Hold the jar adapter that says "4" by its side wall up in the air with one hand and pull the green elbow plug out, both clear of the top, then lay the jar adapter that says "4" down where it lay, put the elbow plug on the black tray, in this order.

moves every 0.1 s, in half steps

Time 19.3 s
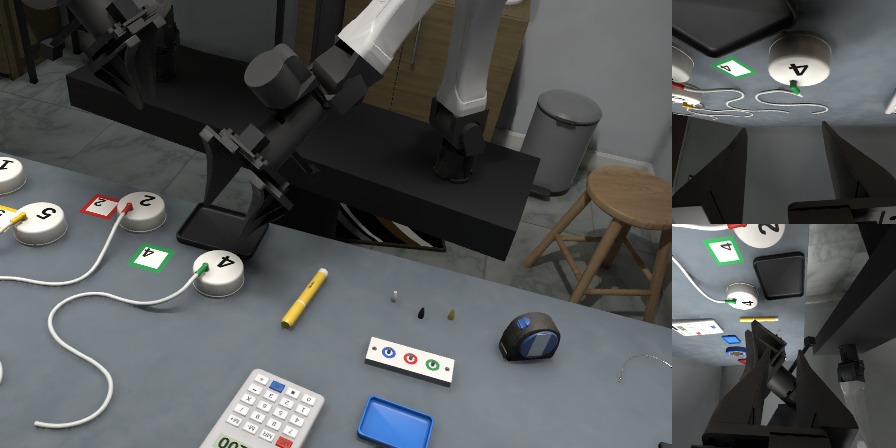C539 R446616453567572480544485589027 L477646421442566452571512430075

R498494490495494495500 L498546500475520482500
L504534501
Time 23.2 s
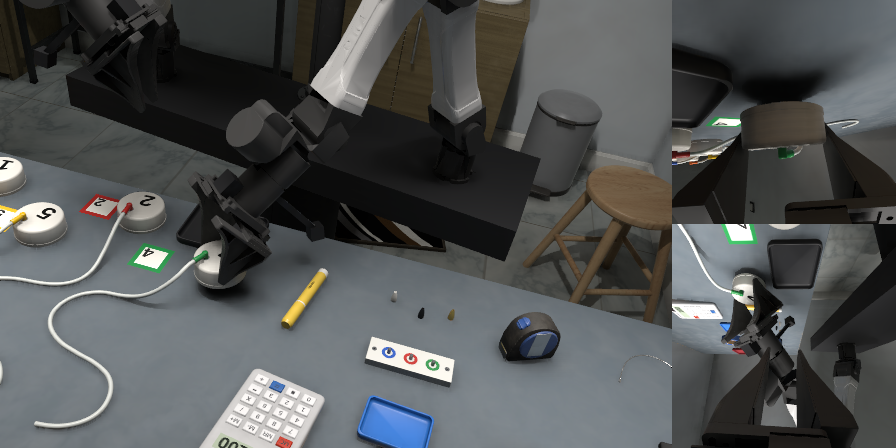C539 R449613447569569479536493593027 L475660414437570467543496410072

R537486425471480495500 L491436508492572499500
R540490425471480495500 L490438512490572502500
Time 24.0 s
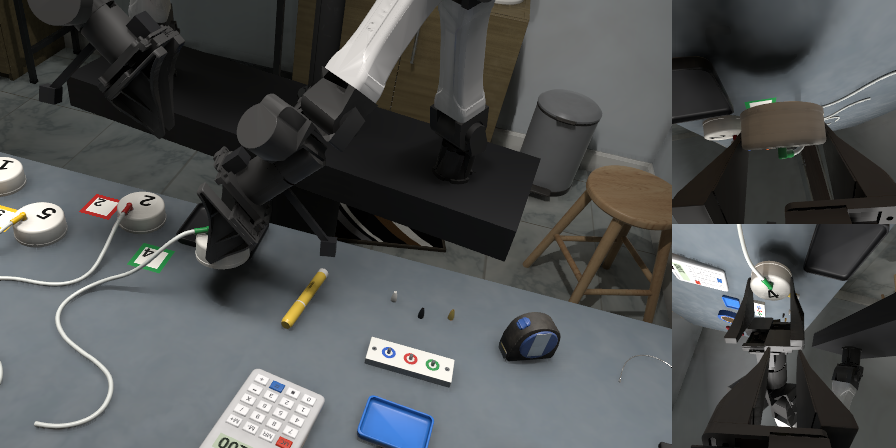C539 R459615433574563476522511597027 L476651416427568499491489401072

R550548472481482495500 L488424516482570529500
R545548481485484494500 L490424514481568531500
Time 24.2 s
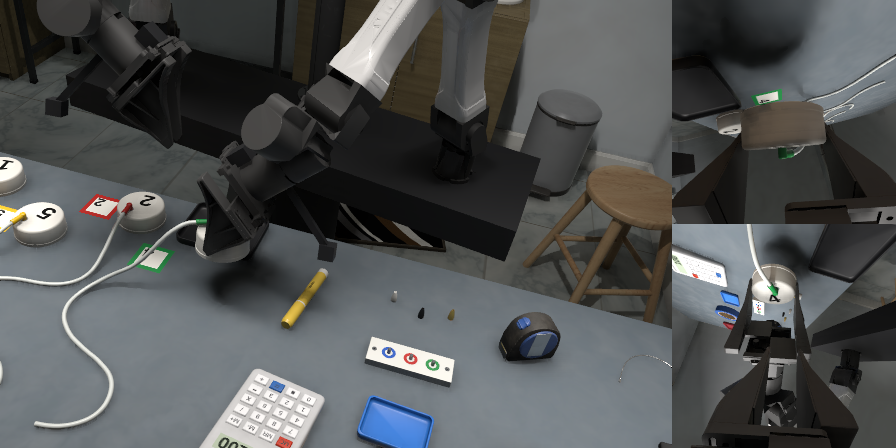C539 R462618431575561477519514597027 L476648417425566507479486403072

R542544485485484496500 L492424511481566533500
R537538488487486496500 L493424507479560536500
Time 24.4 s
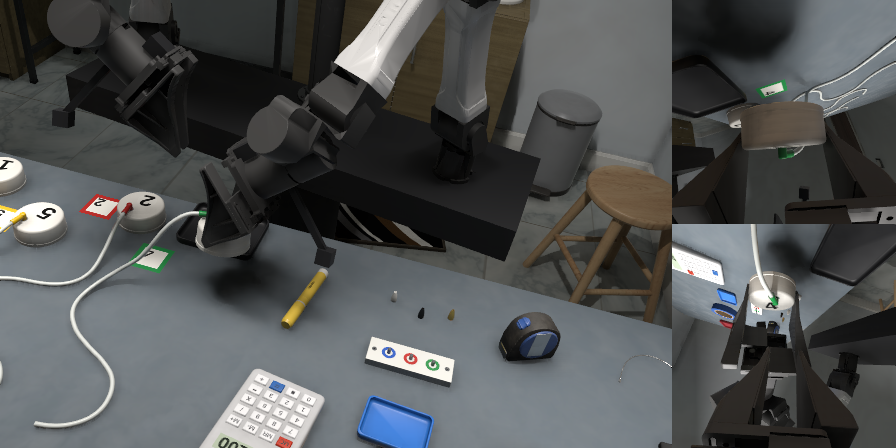C539 R464620431576561477517516597027 L476645417423562515468482407072

R531534491487488496500 L494428503481552535500
R528532496491490495500 L496432501483542531500
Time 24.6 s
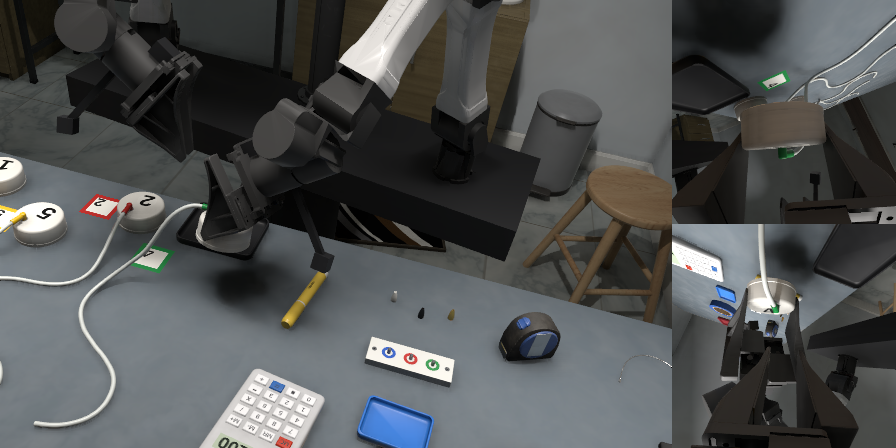C539 R465621430577560477515519597027 L476643418422559521459477411072

R522530498 L494440499486532527500
R520526499495492497500
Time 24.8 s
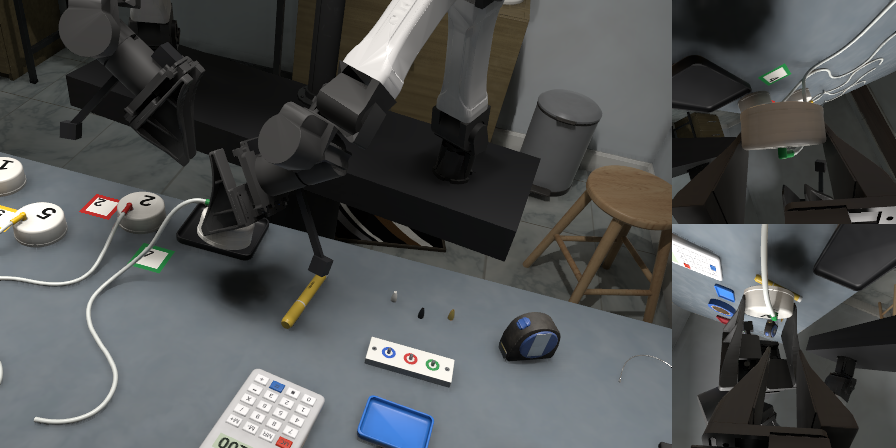C539 R466622430577559477514520597027 L477642418421556525455474415072

hold
hold
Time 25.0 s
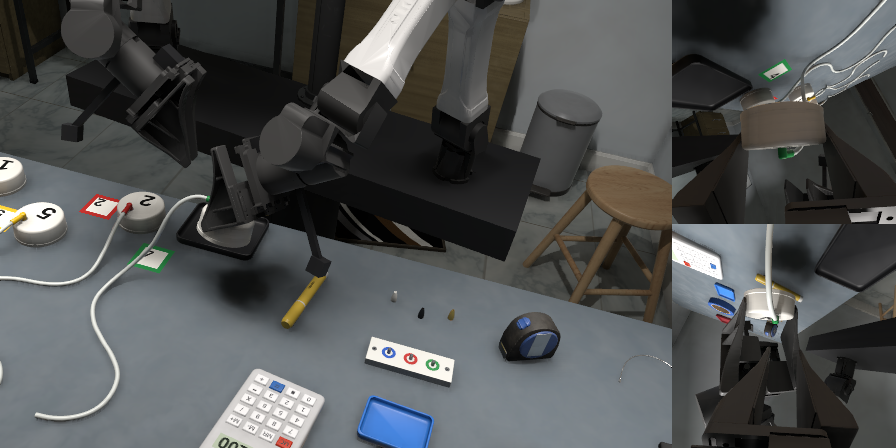C539 R467623430577559476513521597027 L477641418421555527453473416072

L491462495
hold
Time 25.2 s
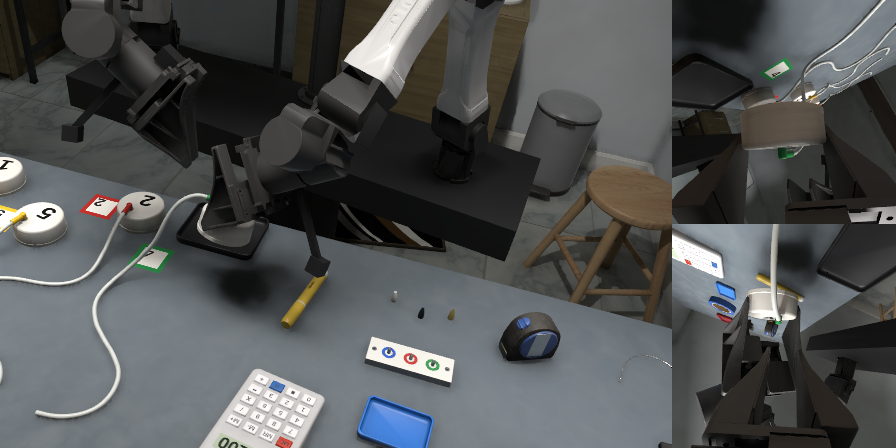C539 R467623429577559476513522597027 L477641419421555527452472417072

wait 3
R511518502
R519512495498496490500
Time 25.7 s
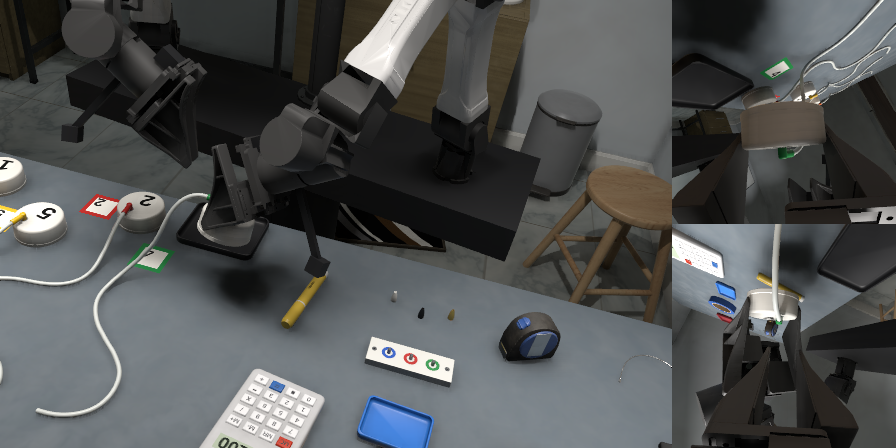C539 R467623429577559476513522597027 L477641419421555528452472417072

R530508485495494483500
R541512477492494475500
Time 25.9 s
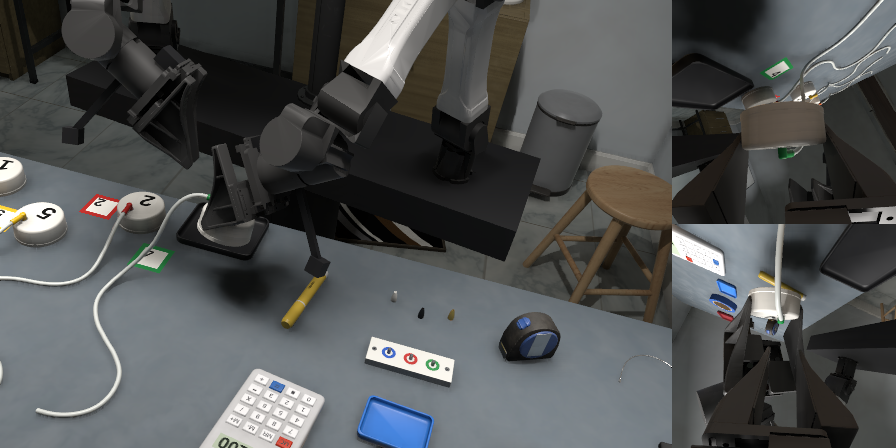C539 R468622428579557476513523596027 L477641419421555528452472417072

R551520476493492471500
R556538481497492470500
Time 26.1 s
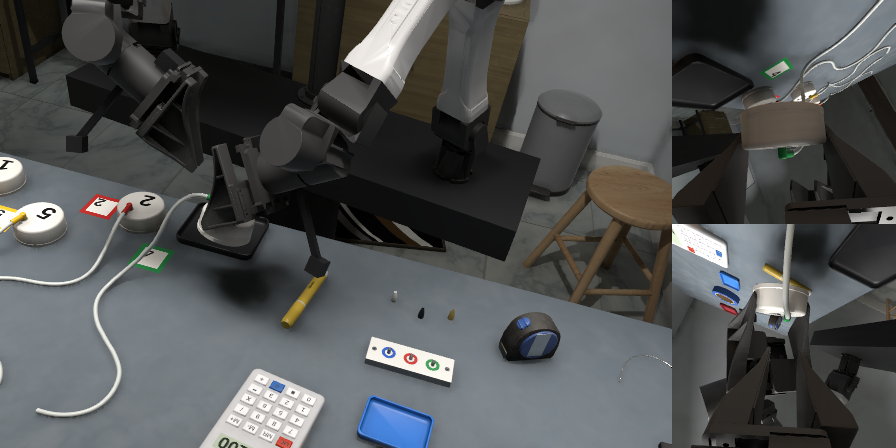C539 R470623427582552475513525596027 L477641419421555528452472417072

R555552489502494473500
R547558492
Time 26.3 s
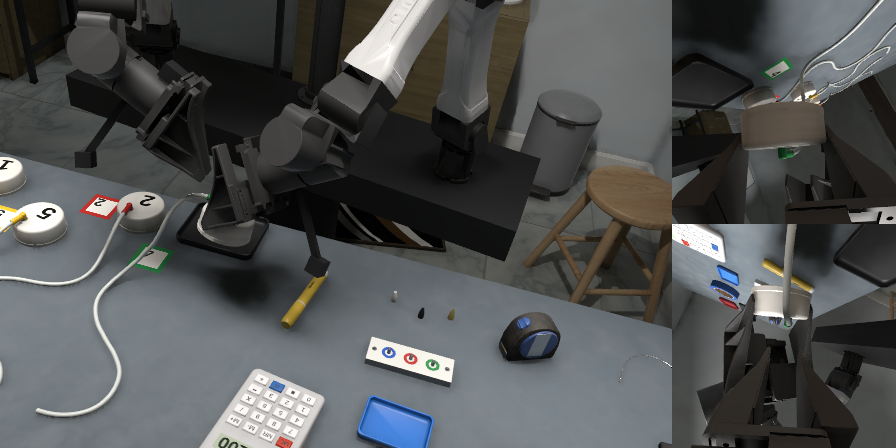C539 R473626426584548476513524596027 L477641419421555528452472417072

R539556494504498489500
R531544493
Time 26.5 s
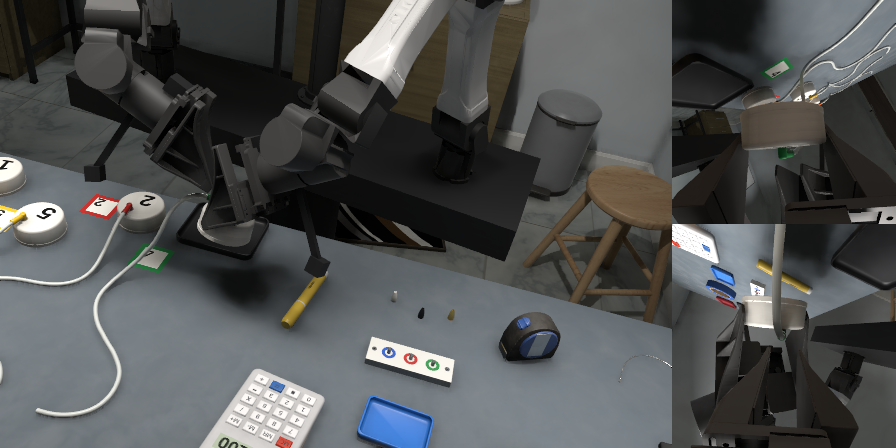C539 R475629426586546477514523596027 L477641419421555528452472417072

R525532492
R519524495
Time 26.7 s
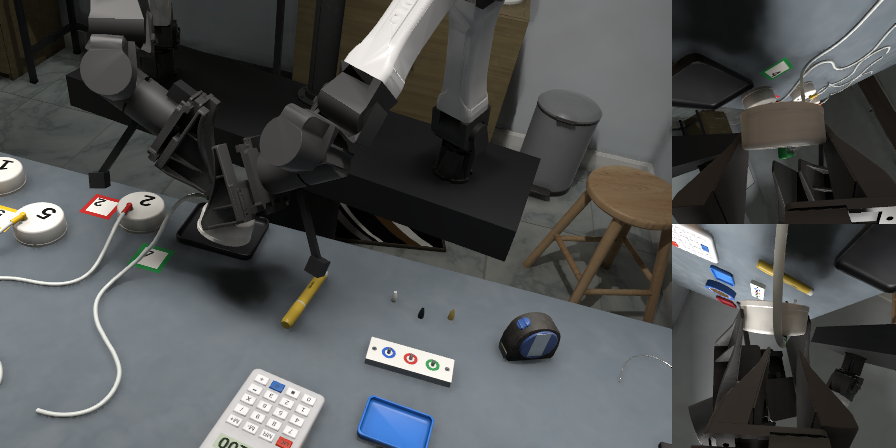C539 R477630425586546477514523596027 L477641419421555528452472417072

hold
hold
